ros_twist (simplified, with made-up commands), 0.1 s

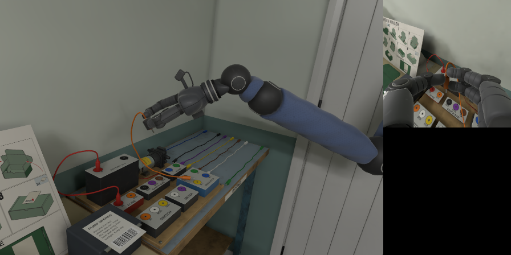R 954 -91 1076, 85 12 -51, 14 -99 -1, 3, tips 0 -15 158, 15 8 160, -15 13 160. Base. Camera 742 553 1304, 13 -94 -33, -98 -16 8

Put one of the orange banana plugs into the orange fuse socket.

twist: {linear: {x: 0.091, y: 0.053, z: -0.180}, angular: {x: 0.00, y: 0.00, z: 0.00}}
gripper: {position: 0.000}
thumb: {thumb_x: 0.000, thumb_y: 0.000, thumb_z: 0.000}
index: {index_x: 0.000, index_y: 0.000, index_z: 0.000}
middle: {middle_x: 0.000, middle_y: 0.000, middle_z: 0.000}
cmd_vel: {linear: {x: 0.000, y: 0.000}, angular: {z: 0.00}}
